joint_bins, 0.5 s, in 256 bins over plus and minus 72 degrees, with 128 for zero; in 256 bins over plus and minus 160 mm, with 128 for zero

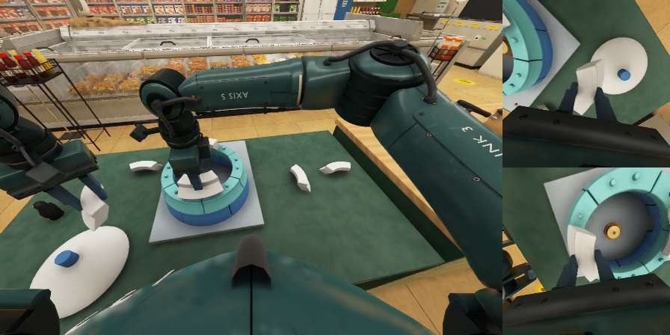R joints 103 -8 -96 81 -76 85 -12, 379 132 163, 1 0 -100, 98 17 1, 32. L joints 107 87 -95 130 -81 99 -96, 312 346 177, -1 0 -100, -64 77 0, 32. Torso joints 372. Base. Head 0 46. Camera 110 0 481, 70 0 -72, 0 -100 0

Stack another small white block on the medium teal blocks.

126 128 127 129 126 126 129 1 128 128 128 128 128 128 128 0 128 128 128 128 128 128
